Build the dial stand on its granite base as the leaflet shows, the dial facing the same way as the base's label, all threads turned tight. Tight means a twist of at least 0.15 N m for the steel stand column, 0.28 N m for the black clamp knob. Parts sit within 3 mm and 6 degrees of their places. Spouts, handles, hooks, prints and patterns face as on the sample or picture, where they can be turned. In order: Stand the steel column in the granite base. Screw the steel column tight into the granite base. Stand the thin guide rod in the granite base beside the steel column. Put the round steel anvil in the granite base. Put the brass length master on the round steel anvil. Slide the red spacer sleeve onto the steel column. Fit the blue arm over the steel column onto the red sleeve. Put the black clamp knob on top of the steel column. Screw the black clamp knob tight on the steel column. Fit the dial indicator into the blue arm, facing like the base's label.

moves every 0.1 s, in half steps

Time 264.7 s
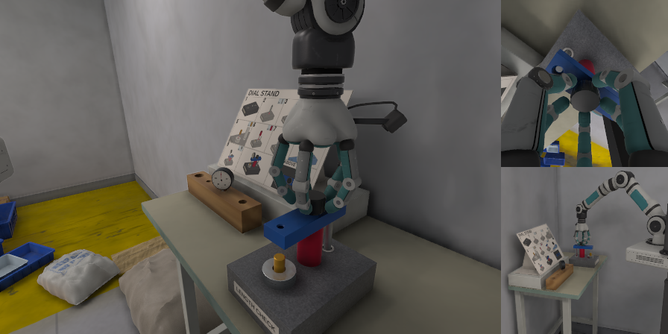C518 R523544338499600500408500460045t500470647i529490647m518525646r482525647l471491647e436431319

R499498498500436500500m500499500
R499498498500414500500i500500499
R499498498502402499500
R499498498502398499500
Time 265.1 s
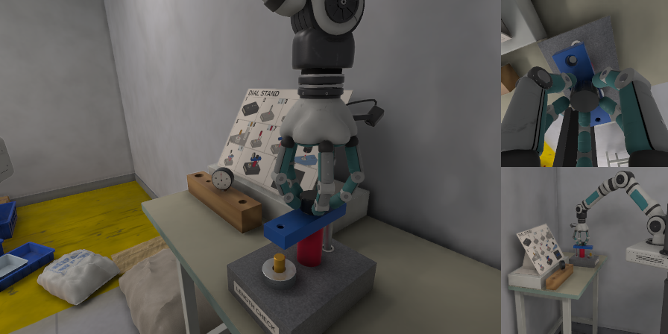C518 R523544338500600500449500414044t500469647i529490646m518524646r482524647l471491647e436431319

R498498497500398500500
R499498498500398500500
R499498498500398500500
R499498498500398500500
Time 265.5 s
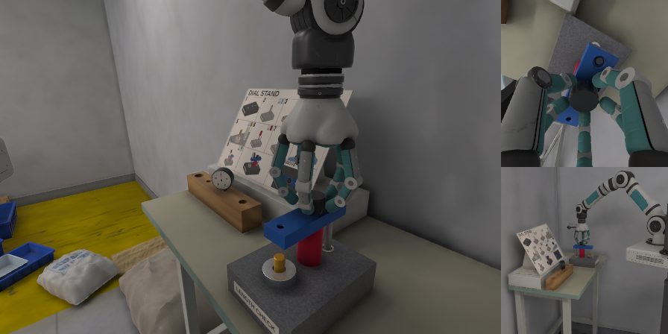C518 R523544338500600500515500401044t500469647i529490646m518524646r483524647l471491647e436431319

R497498500500398500500
R499498498500398500500
R498498497501398502500
R498498497501398502500
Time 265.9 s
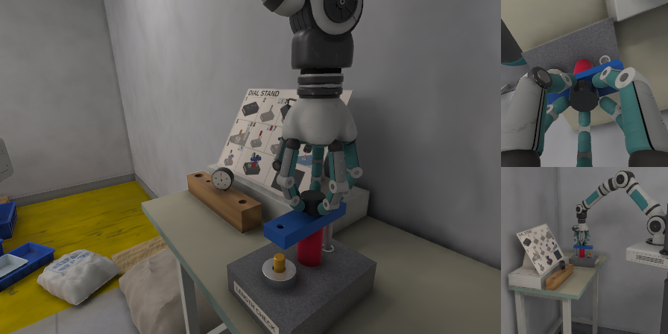C518 R523544338500600500586500448044t500469647i529490646m518524646r483524647l471491647e436431319

R499498498502398499500
R499498498502400499500
R499498498500400500500
R499498498500398500500
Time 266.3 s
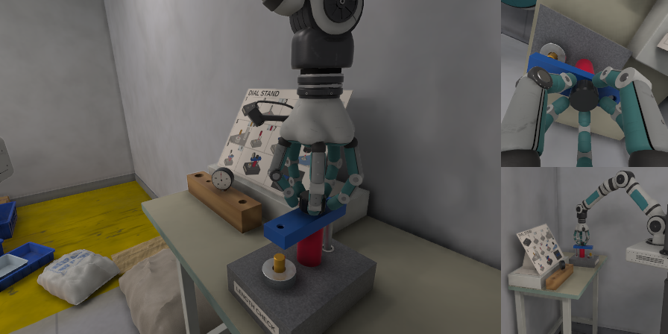C518 R523544338500600500599500513044t500469647i529490646m518524646r483524647l471491647e436431319

R499498498500398500500
R498498497500398500500
R499498498500398500500
R499498498500398500500
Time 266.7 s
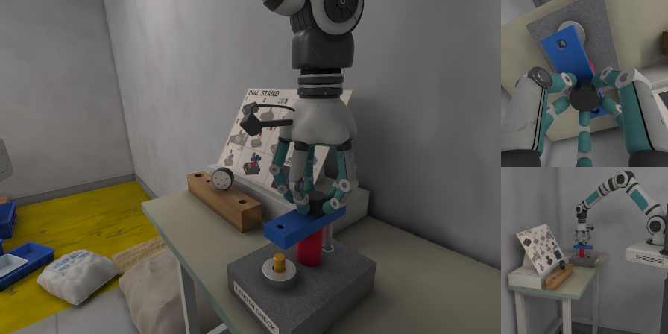C518 R523544338500600500554500584044t500469647i529490646m518524646r483524647l471491647e436431319

R499498498500398500500
R498498497500398500500
R496498498500398500500
R497498500500398500500
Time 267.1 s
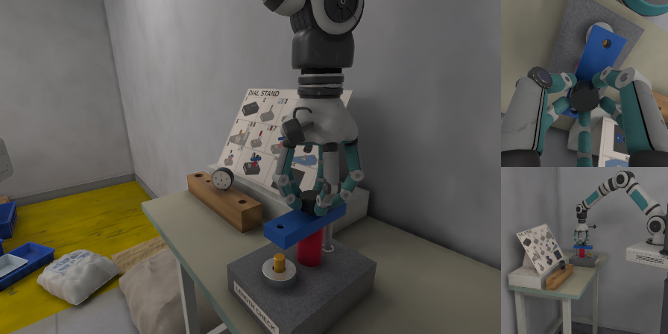C518 R523544338500600500479500598044t500469647i529490646m518524646r483524647l471491647e436431319

R499498498500398500500
R499498498500398500500
R499498498502398499500
R499498498502398499500t500501499
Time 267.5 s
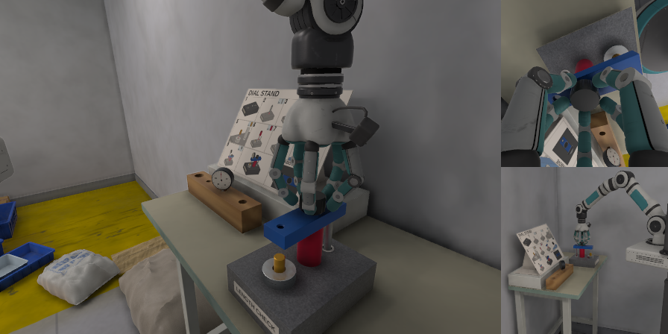C518 R523544338500600500416500555044t500469647i529490646m518524646r483524647l471491647e436431319

R498498497500406500500t500505499i497501500m498497500r502497500l504501500
R499498498500418500500t500505500i496502500r503496500l505502500
R499498498500464500500t500504500m497496500r503496500
R499498498500526500500t500504500i496502500m497496500r503496500l505502500
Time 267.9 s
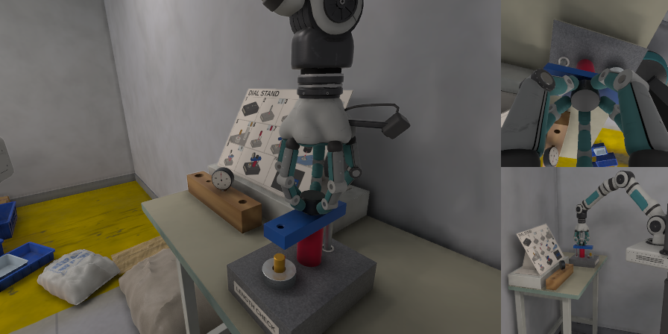C518 R523544338500600500400500504038t500474646i526491646m516522646r484522647l475492647e436431319

R499498498500570500500i496501500m501500500r500499500l501500500
R498500497500592500500t500502499i497501498m498497498r502496498l504501498
R498500497500600500500t500505497i492503496m494493496r505492495l509502496
R499500498500602500500t500506497i492504496m493492496r506491495l510502495
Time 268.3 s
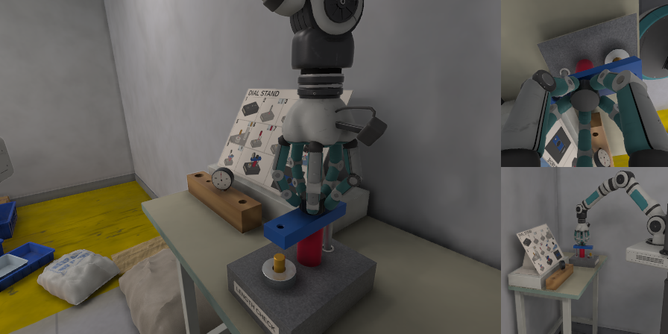C518 R523544338500600500416500555036t500475647i525491646m516521646r485521647l476493647e436431319

R499498498500602500500
R499498498500602500500r505492496
R499498498500602500500l508503496
R497498500500602500500r504492496
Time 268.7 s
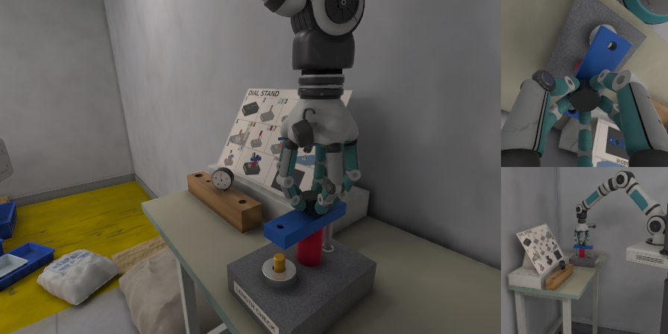C518 R523544338499600500488500599034t500475646i525491646m515521646r486520646l477492646e436431319

R497498500500602500500
R497498500500602500500
R499498498500604500500
R499498498500604500500
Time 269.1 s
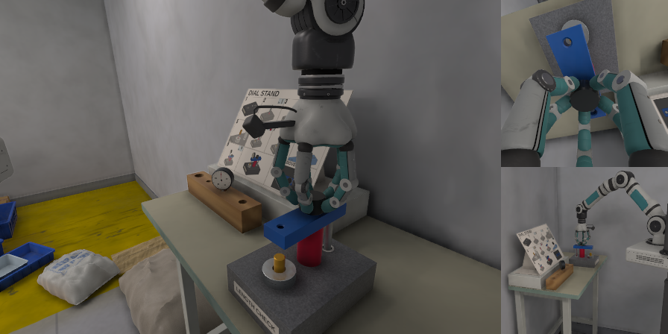C518 R523544338499600500553500585034t500475646i524491646m515520646r485520646l476492646e436431319

R497498500500602500500
R497498500499602498500
R499498498499602498500
R499498498500602500500
